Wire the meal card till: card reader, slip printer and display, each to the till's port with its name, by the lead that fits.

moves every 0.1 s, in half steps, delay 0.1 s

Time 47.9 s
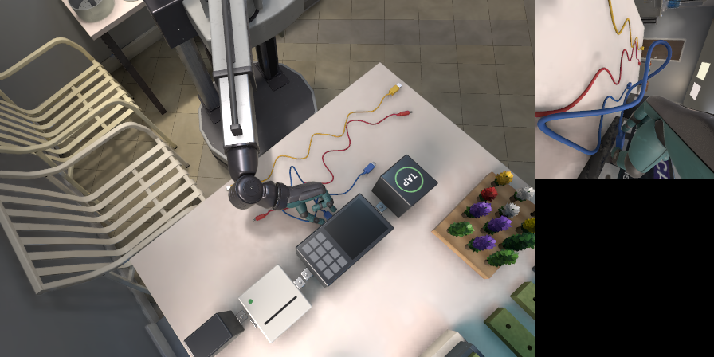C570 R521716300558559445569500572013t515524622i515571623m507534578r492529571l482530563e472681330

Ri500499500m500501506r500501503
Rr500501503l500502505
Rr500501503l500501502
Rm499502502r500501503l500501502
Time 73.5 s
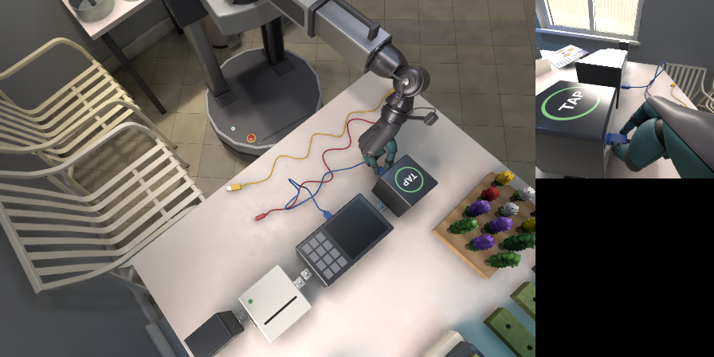C570 R558715329521587455409501458000t517533622i516560622m507532570r492529564l483531556e554673384

Rt506528488i506471488l500500501
Rt503514495i502486496r500500499
Rt500500499i500501500r501500500l501500500
Rt500499500r500500499l501500500
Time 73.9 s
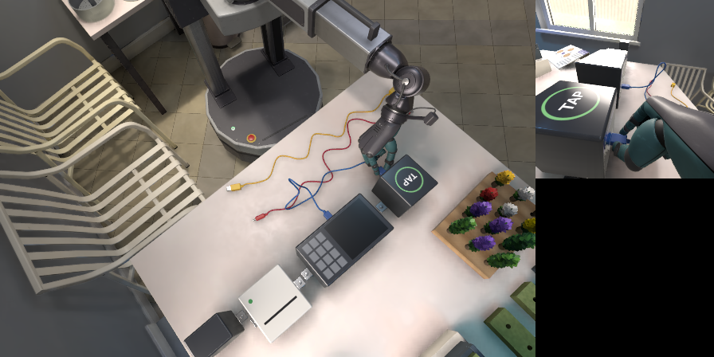C570 R558715329521587455409501458000t517533622i516560622m507532570r492529564l483531557e554673384

Rr499500500
Rt501500500i499500500r499500500
Rt501499499i500501500
Rt500495500i499505501m500500502r500500501l500500502
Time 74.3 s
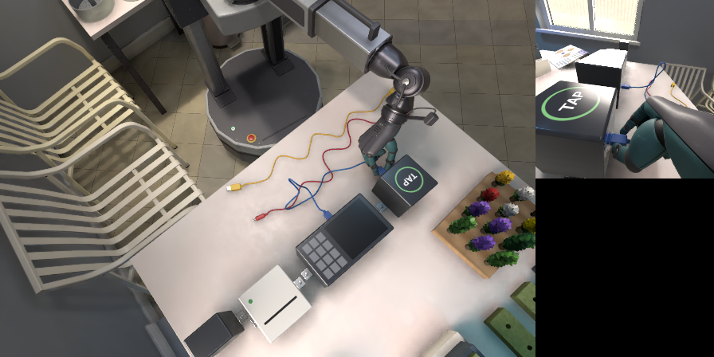C570 R558715329521587455409501458002t517531622i516562622m507532570r492529564l483531556e555673384

Rt499492500i499508501m500501508r500500503l500499505
Rt498494500m500501506r499501509l499501507
Rt499497500i500504500m499502511l500501510
Rt499500500m499502506
